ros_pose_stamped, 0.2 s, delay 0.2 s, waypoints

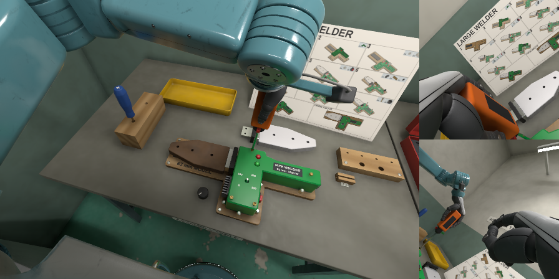R 377 -387 976, 45 68 -58, 32 49 81, 0, tips 33 78 94, 29 110 121, 5 40 64. L 489 -13 980, 3 -2 -100, -100 1 -3, 35, tips 12 -20 123, 24 -70 125, 6 -71 125. Base. Head 16 53. Camera 175 20 1265, 57 16 -80, 28 -96 0
right_pose: {position: {x: 0.3767, y: -0.3873, z: 0.9763}, orientation: {x: 0.254, y: 0.852, z: 0.439, w: 0.133}}
right_gripper: {position: 0.0000}
right_thumb: {thumb_x: 0.0329, thumb_y: 0.0779, thumb_z: 0.0945}
right_index: {index_x: 0.0287, index_y: 0.1095, index_z: 0.1211}
right_middle: {middle_x: 0.0050, middle_y: 0.0404, middle_z: 0.0643}
left_pose: {position: {x: 0.4888, y: -0.0131, z: 0.9801}, orientation: {x: -0.705, y: 0.709, z: -0.017, w: 0.001}}
left_gripper: {position: 0.0350}
left_thumb: {thumb_x: 0.0122, thumb_y: -0.0202, thumb_z: 0.1232}
left_index: {index_x: 0.0239, index_y: -0.0697, index_z: 0.1249}
left_middle: {middle_x: 0.0062, middle_y: -0.0707, middle_z: 0.1253}
base: {forward: 0.0000, left: 0.0000, turn_left: 0.000}
head: {pan: 0.280, tilt: 0.932}

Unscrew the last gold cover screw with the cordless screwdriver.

right_pose: {position: {x: 0.3774, y: -0.3879, z: 0.9760}, orientation: {x: 0.255, y: 0.852, z: 0.438, w: 0.132}}
right_thumb: {thumb_x: 0.0327, thumb_y: 0.0777, thumb_z: 0.0950}
right_index: {index_x: 0.0287, index_y: 0.1089, index_z: 0.1215}
right_middle: {middle_x: 0.0050, middle_y: 0.0404, middle_z: 0.0642}
left_pose: {position: {x: 0.4885, y: -0.0121, z: 0.9796}, orientation: {x: -0.705, y: 0.709, z: -0.007, w: 0.000}}
left_gripper: {position: 0.0207}
left_thumb: {thumb_x: 0.0197, thumb_y: -0.0627, thumb_z: 0.1066}
left_index: {index_x: 0.0209, index_y: -0.0477, index_z: 0.1184}
left_middle: {middle_x: 0.0052, middle_y: -0.0477, middle_z: 0.1160}
base: {forward: -0.0004, left: -0.0005, turn_left: 0.000}
head: {pan: 0.297, tilt: 0.924}
